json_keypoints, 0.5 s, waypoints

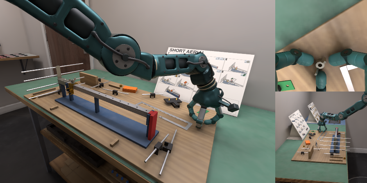R 576 -331 10, 0 0 -100, -50 86 0, 29, tips 0 -23 136, 20 11 136, -20 11 137. Base. Camera 64 -362 315, 78 50 -38, 56 -83 5
{"arm": {"points": [575.5, -331.5, 129.9, 588.2, -352.2, 9.9, 563.8, -310.2, 9.9], "thumb": [0.0, -22.6, 136.5], "index": [19.7, 11.4, 136.3], "middle": [-19.5, 11.3, 136.6]}, "base": [0.0, 0.0, 0.000]}

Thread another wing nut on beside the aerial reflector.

{"arm": {"points": [575.3, -331.4, 128.4, 583.6, -344.9, 8.3, 567.4, -317.1, 8.4], "thumb": [0.0, -15.2, 136.4], "index": [13.2, 7.9, 136.3], "middle": [-12.8, 6.7, 136.5]}}
